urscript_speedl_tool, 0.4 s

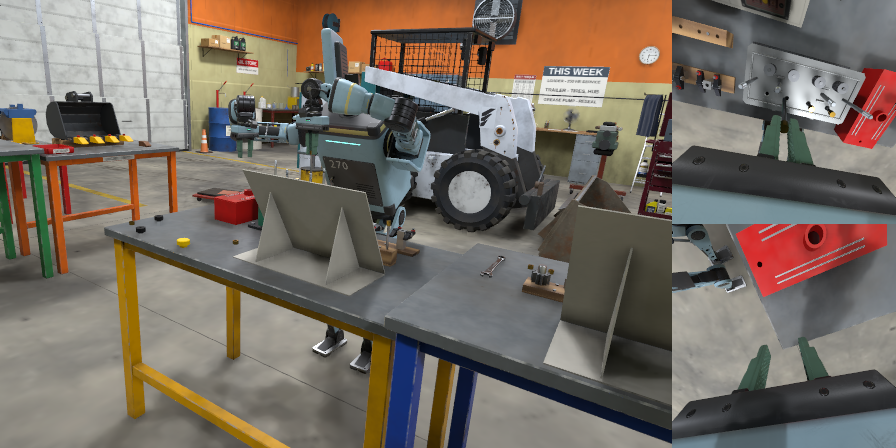R -372 263 1933, -1 100 0, -66 0 -75, 40. L -74 192 1602, 2 100 0, -84 2 54, 12. Base. Camera 1269, 2 27 96, 100 -6 0

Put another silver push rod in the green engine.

speedl(in_tool([0.000, 0.000, 0.000, 0.00, 0.00, 0.00]), a=5) # right
rq_move(162) # right
speedl(in_tool([0.004, 0.007, 0.000, 0.00, 0.00, 0.00]), a=5) # left
rq_move(255) # left
set_base([0.000, 0.000, 0.000])
